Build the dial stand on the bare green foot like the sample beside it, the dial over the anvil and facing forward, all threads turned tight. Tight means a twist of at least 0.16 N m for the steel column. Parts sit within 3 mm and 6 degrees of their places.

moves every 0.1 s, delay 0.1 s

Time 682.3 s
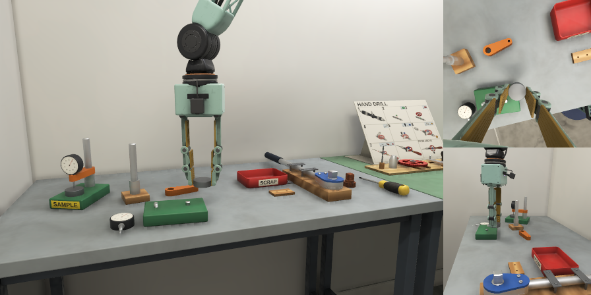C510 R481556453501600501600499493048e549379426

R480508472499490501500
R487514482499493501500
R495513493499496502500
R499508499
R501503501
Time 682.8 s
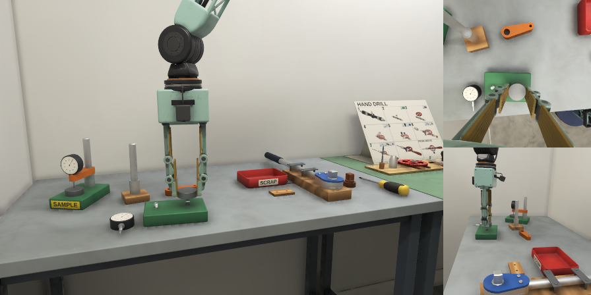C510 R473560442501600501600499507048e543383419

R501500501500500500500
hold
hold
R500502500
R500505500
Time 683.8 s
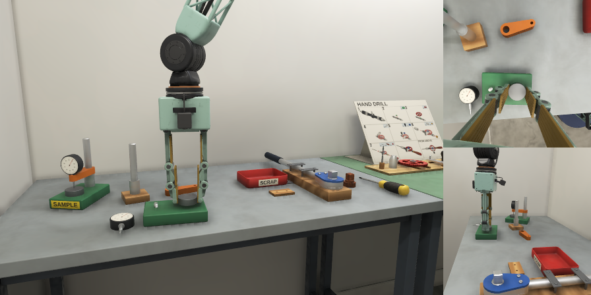C510 R473564443500600500600500508048e541386420

R500505500
hold
hold
R500502500500500500516
hold
hold
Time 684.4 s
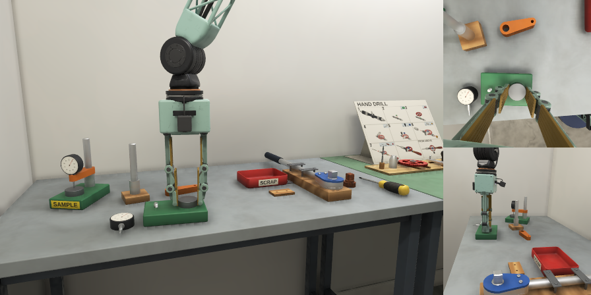C510 R473566443500600500600500508048e541387420

hold
hold
hold
R500496500500499500500
R500490500500498500500
R499479501500495500500
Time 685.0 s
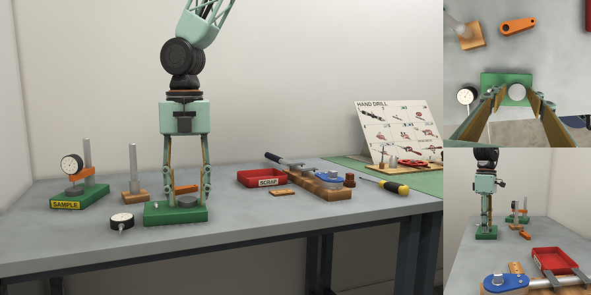C510 R473566443500600500600500508064e541387420

R496467503500492500500
R490458508500490500500
R483456513499490499500
R476460518499489499500
R471464521500489499500
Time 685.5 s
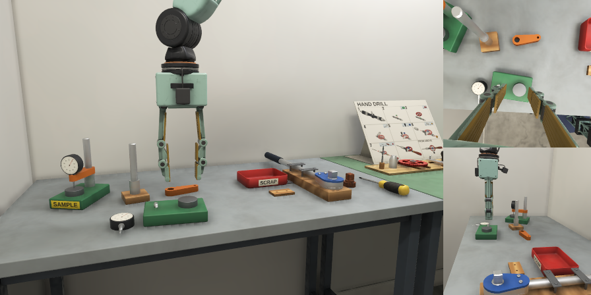C510 R469548446499600500597501522064e547378419

R468467523500489500500
R466471525500489500500
R464474527500488500500
R462477528500488501500
R461481529501489501500
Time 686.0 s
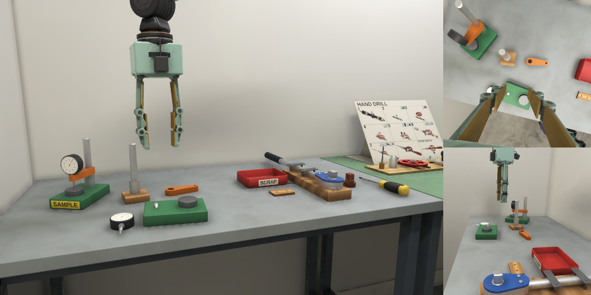C510 R452530458501600499590499543064e545383424

R461484530501489501500
R462491527501490502500
R468500524500491502500
R478508516501493502500
R488512508501496502500
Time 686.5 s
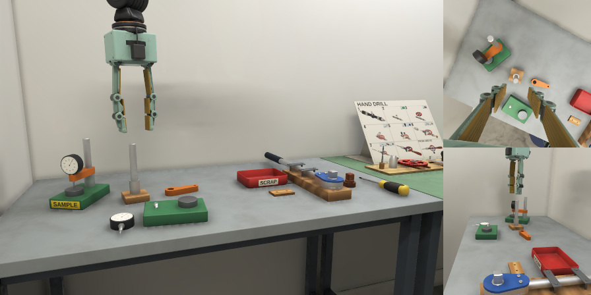C510 R434523473501600499580500560064e536401432

R497510502
hold
R500502500
hold
hold
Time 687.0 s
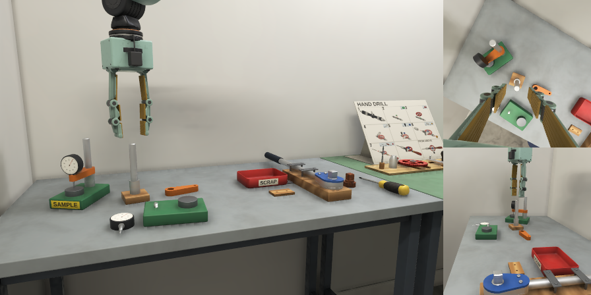C510 R431526475500600500578500562064e534404433

R499507500
R499514500
R499526500
R500536500
R500544500
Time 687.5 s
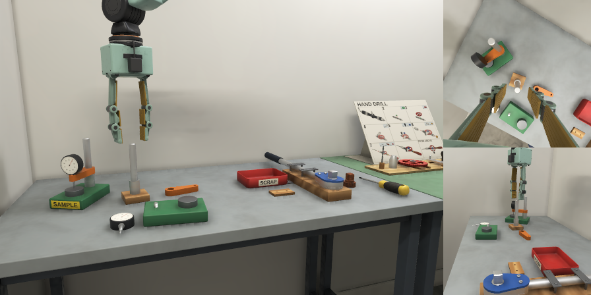C510 R430530475500600500578500562064e533407433

R500547500500500500500
R500546500
R500543500
R500536500
R500529500
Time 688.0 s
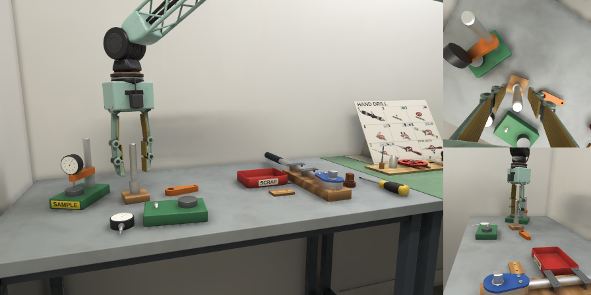C510 R430556475501600499578500562064e528420435

R500519500
R501513500
R500506500
hold
R500499500
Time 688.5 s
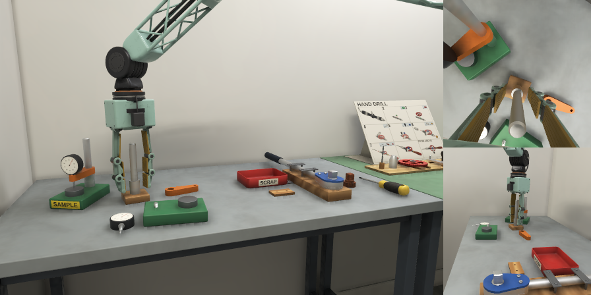C510 R431566475500600500578500562064e526425436

hold
R500500500500500500460
R500500500500500500460
R500500500500500500460
hold
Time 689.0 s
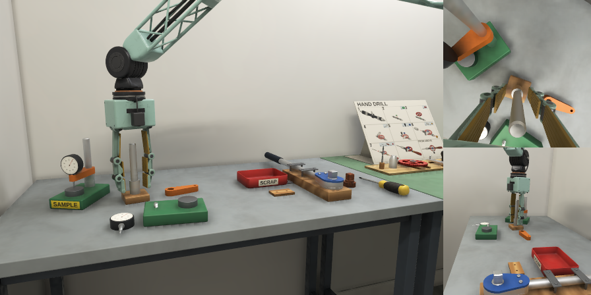C510 R430566475500600500578500562060e526424436

R500500500500500500460
R500500500500500500460
hold
hold
R500499500
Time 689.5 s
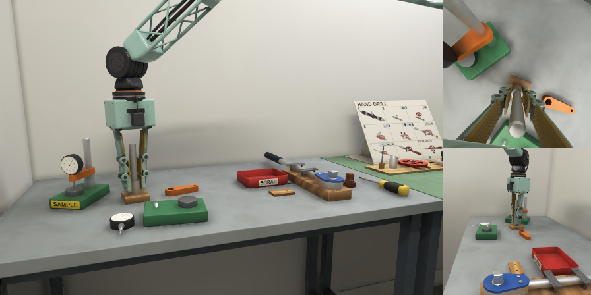C510 R430566475500600500578500562029e526425436

R500493500500498500500
R501485499500497500500
R504471494500494500500
R508462487500491500500
R517465475500490500500
R524476464500489499500
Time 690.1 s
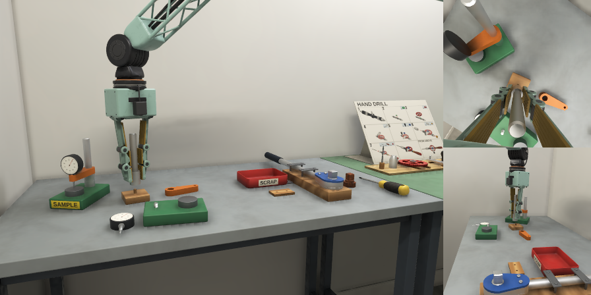C510 R432556472499600500572501569029e529415434

R527487457500489498500
R528492456500489498500
R528499456499489498500
R528505458498489498500
R523512465499490498500
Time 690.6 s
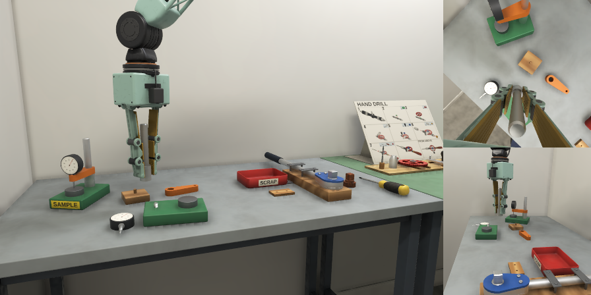C510 R446550451498600501556500583029e536393421

R517516474499492498500
R509516486499495498500
R503512496
R500506500
R499501500499500500500
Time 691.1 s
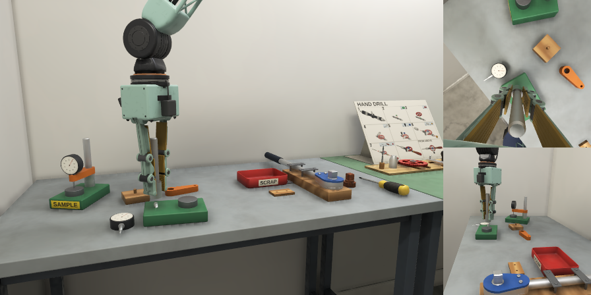C510 R454557439500600501546499589029e536392415

hold
R500498500
hold
R500502500
R500504500
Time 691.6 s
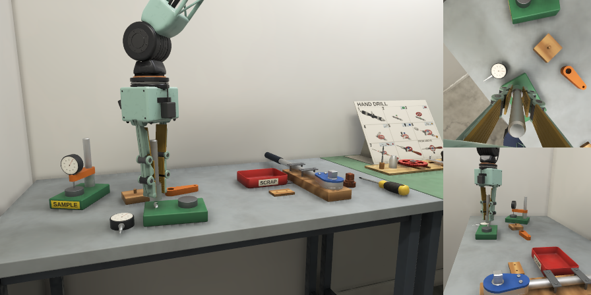C510 R454558439500600500546500589029e536392416

R500506500
R500505500
R500505500
R500504500
R500502500
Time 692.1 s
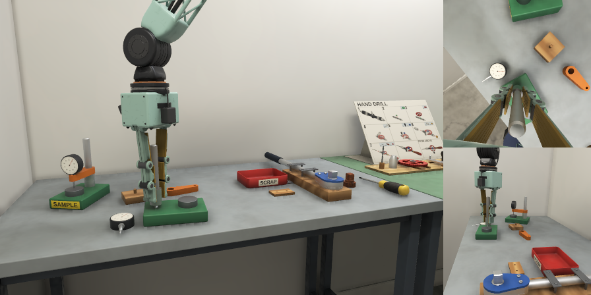C510 R454562439500600500546500589029e534394416

hold
hold
R500500500500516500500
R500500500500533500500
R500500500500540500500
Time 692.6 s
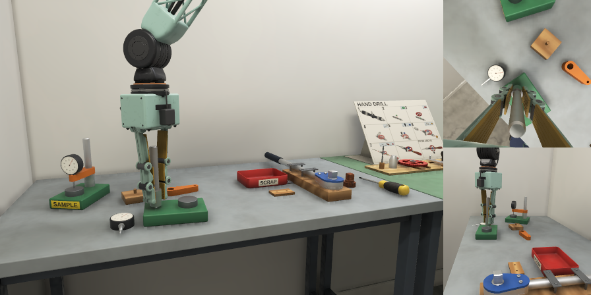C510 R454562439500600500560500580029e534395416

R500500500500540500500
R500500500500540500500
R500500500500540500500
R500500500500540500500
R500500500500540500500
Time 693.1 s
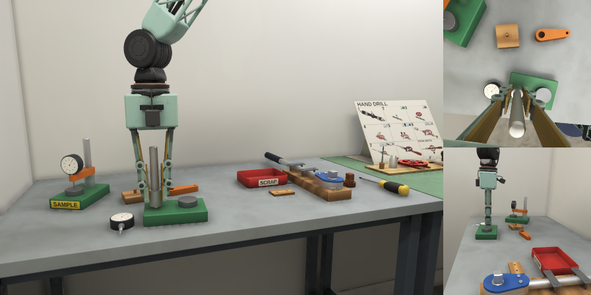C510 R454562439500600500599500517029e534395416

R500500500500540500500
R500500500500540500500
R500500500500540500500
R500500500500540500500
R500500500500540500500
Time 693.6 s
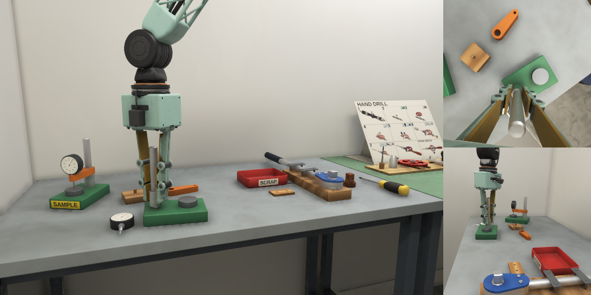C510 R454562439500600500583500445029e534395416

R499500500500540500500
R499500500500540500500
R499500500500540500500
R499500500500540500500
R499500500500540500500
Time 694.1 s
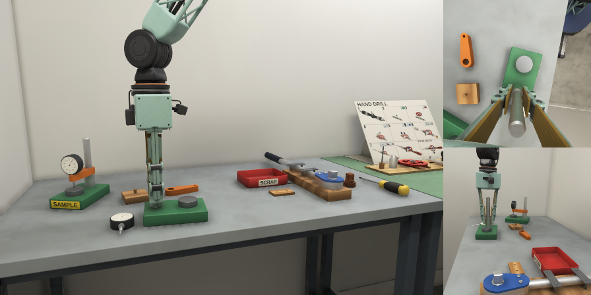C510 R454562439500600500522500403029e534395416

R499500500500539500500
R499500500500540500500
R499500500500540500500
R499500500500540500500
R499500500500540500500
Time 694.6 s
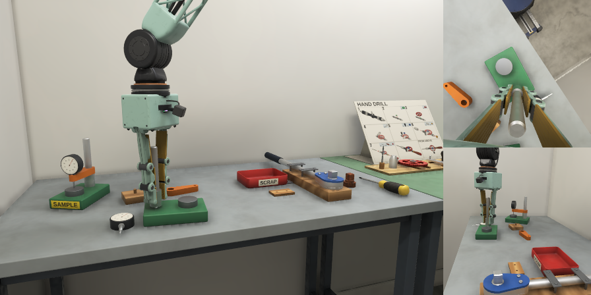C510 R454562439500600500450500414029e534395416

R500499500500540500500
R500499500500540500500
R500499500500540500500
R500499500500540500500
R500499500500540500500
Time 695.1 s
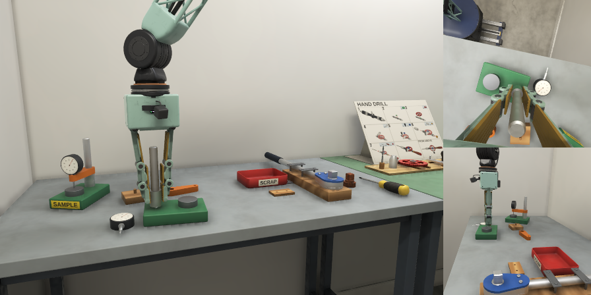C510 R454562439500600500404500472029e534395416

R500499500500540500500
R500499500500540500500
R500499500500540500500
R500499500500540500500
R500499500500540500500
